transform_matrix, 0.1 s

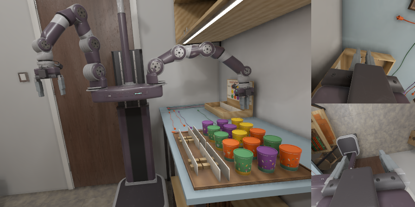R 274 -339 282, 0 0 -100, 0 -100 0, 94. L 120 726 79, 7 1 -100, 0 -100 -1, 18. Base. Camera 1080 139 347, -98 3 -20, 5 100 -8
right matrix: 1.000 0.000 -0.001 0.274 0.000 -1.000 -0.001 -0.339 -0.001 0.001 -1.000 0.282; gripper: 0.094
left matrix: 0.998 0.001 0.066 0.120 0.001 -1.000 0.007 0.726 0.066 -0.007 -0.998 0.079; gripper: 0.018
base: 0.000 0.000 0.000

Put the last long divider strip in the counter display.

right matrix: 1.000 0.000 -0.001 0.274 0.000 -1.000 0.000 -0.339 -0.001 0.000 -1.000 0.282
left matrix: 0.997 -0.006 0.078 0.175 -0.007 -1.000 0.012 0.724 0.078 -0.013 -0.997 0.081
base: 0.000 0.000 -0.001
